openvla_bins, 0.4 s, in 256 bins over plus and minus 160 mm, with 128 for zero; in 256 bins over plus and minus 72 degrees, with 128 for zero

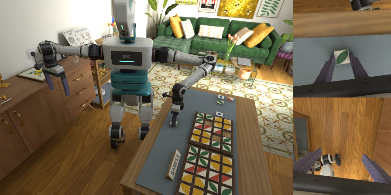R -532 -42 1059, -2 82 57, -89 -28 37, 128. L 183 165 1162, -2 82 57, 28 -54 79, 44. Base. Camera 818, 2 -82 -57

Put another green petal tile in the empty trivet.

128 128 128 128 128 128 255 131 108 113 128 128 128 80 128 128 128
